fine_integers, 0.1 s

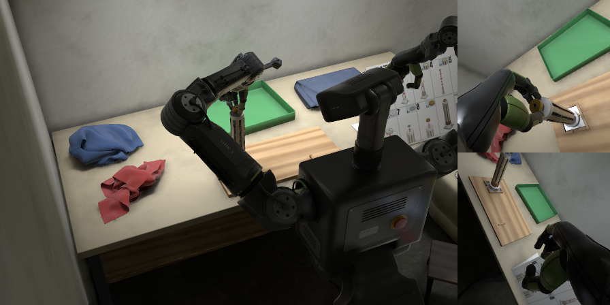R 318 -316 330, 0 0 -100, 83 56 0, 18, tips 17 23 107, 17 70 108, 7 43 74, -10 40 66, -22 39 59. L 522 127 259, 0 1 -100, -99 -14 0, 19, tips 15 -29 124, 24 -63 125, 6 -64 125, -10 -41 58, -21 -40 53. Base. Camera -787 631 1180, 74 -27 -62, -37 -93 -4
31836,-31599,33030,14718,27745,-65,1837,1670,2335,10665,1711,7000,10816,652,4345,7378,-966,4011,6624,-2163,3864,5947,52228,12661,25874,-23686,20539,152,1944,1549,-2896,12428,2398,-6312,12522,583,-6368,12510,-954,-4059,5796,-2124,-3999,5262,0,0,0

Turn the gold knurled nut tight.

31859,-31607,33003,14723,27748,-74,1840,1662,2276,10666,1707,7038,10822,653,4346,7388,-965,4011,6595,-2126,3872,5882,52359,12777,25988,-18476,25365,30,506,1449,-3496,12228,2298,-6112,12422,643,-6171,12386,-1054,-4159,5696,-2124,-4099,5162,-1,5,0
